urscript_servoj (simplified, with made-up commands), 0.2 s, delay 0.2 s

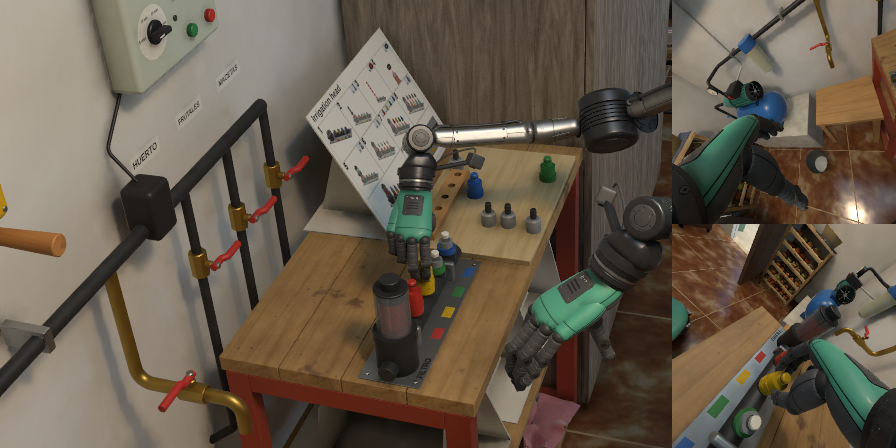R joints 51 29 -29 58 76 -82 -74, 583 -226 854, 2 1 -100, 20 98 2, 24, tips 15 26 125, 25 66 126, 7 65 126, -10 40 66, -21 39 60. L joints 54 86 -36 132 67 -81 55, 428 305 1075, 0 0 -100, -99 -17 0, 96, tips 15 12 123, 21 -106 124, 4 -106 125, -13 -107 122, -28 -104 102. Torso joints 285. Base. Camera 594 1346 1970, 7 -84 -54, -99 -1 -11
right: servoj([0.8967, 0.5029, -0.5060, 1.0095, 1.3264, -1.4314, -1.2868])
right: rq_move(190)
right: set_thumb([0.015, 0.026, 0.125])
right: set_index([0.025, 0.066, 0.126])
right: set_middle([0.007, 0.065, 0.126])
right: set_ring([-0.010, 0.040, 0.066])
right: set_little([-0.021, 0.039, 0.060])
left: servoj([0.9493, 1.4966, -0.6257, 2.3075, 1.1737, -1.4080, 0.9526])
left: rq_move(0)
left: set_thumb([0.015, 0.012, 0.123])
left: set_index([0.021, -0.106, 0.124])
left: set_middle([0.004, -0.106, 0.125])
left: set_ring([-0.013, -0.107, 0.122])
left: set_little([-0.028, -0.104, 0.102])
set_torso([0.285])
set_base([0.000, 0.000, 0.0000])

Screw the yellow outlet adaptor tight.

right: servoj([0.6630, 0.6045, -0.4479, 1.4088, 1.0514, -1.1548, -0.5284])
right: rq_move(242)
right: set_thumb([0.018, 0.056, 0.113])
right: set_index([0.022, 0.051, 0.121])
right: set_middle([0.005, 0.052, 0.120])
right: set_ring([-0.010, 0.040, 0.063])
right: set_little([-0.021, 0.039, 0.057])
left: servoj([0.9484, 1.5002, -0.6259, 2.3079, 1.1753, -1.4045, 0.9523])
set_base([0.000, 0.000, -0.0003])
